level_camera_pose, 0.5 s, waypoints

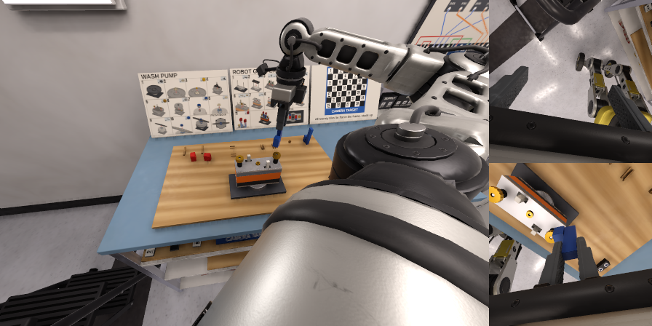R 112 263 434, 0 100 0, 47 -1 88, 18. L -423 117 -207, 0 100 0, 63 0 77, 110. Base. Head -51 45. Camera 504, 0 70 71, 100 0 0
R528566359500600500547499588018 L394529198500600500563500577110 B500500500 E500500

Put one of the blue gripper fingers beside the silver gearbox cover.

R521567347500600500488500599000
